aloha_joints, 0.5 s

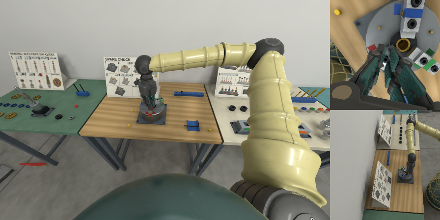R joints 111 38 76 117 -75 -82 47, 625 -61 989, 1 0 -100, 48 -87 0, 11. Torso joints 576. Base. Head -15 45. Camera 128 -22 1427, 68 -18 -71, -26 -97 0
[1.944, 0.667, 1.335, 2.044, -1.315, -1.439, 0.821, 0.10, 0.576, 0.000, 0.000, 0.000, -0.261, 0.785]

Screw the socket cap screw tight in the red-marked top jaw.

[1.951, 0.664, 1.326, 2.043, -1.309, -1.436, 0.881, 0.00, 0.576, 0.000, 0.000, 0.000, -0.259, 0.784]
